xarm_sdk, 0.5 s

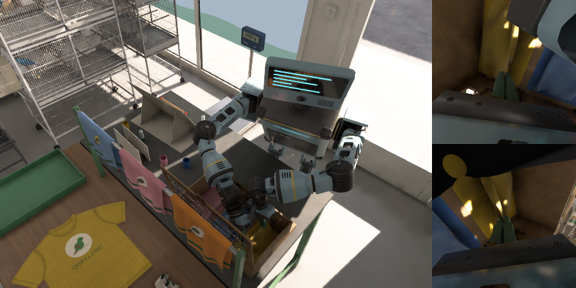R 681 11 51, 42 56 -72, 20 71 67, 2. L 565 45 54, 7 26 -96, -26 -93 -27, 2. Base. Camera 1262 180 1242, -62 -33 -72, -47 88 0
right.set_servo_cartesian([680.5, 10.6, 50.8, 136.8, 10.8, 154.0])
right.set_gripper_position(17)
left.set_servo_cartesian([564.6, 44.7, 54.5, -164.3, 0.0, -15.5])
left.set_gripper_position(16)
base.move(0.0, 0.0, 0.0)

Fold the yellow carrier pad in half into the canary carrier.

right.set_servo_cartesian([675.9, -5.6, 35.4, 136.7, 10.8, 154.0])
right.set_gripper_position(0)
left.set_servo_cartesian([559.3, 28.4, 39.3, -164.3, 0.0, -15.6])
left.set_gripper_position(0)
